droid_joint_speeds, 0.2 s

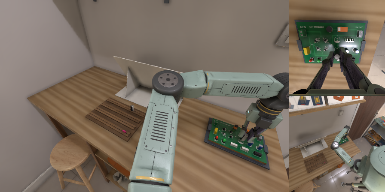R joints 5 104 89 91 76 91 -67, 565 -429 76, 0 0 -100, -49 -87 0, 16. Torso joints 618. Base. Camera 242 1 539, 78 1 -62, 1 -100 0

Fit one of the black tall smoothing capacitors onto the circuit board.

[0.03, 0.00, 0.02, -0.02, 0.01, 0.02, 0.03, 1.00, 0.000, 0.000, 0.000, 0.00]
